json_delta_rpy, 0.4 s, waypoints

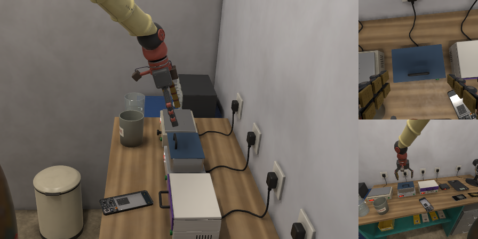R 605 467 229, 30 1 -95, -4 -100 -3, 116. Camera 487 -725 811, 10 89 -45, 99 -8 6

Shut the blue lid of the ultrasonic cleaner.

{"arm": {"position": {"x": -21.6, "y": 1.1, "z": 43.7}, "rotation": {"roll": -0.5, "pitch": 0.4, "yaw": 0.0}, "grip": 1.00}}
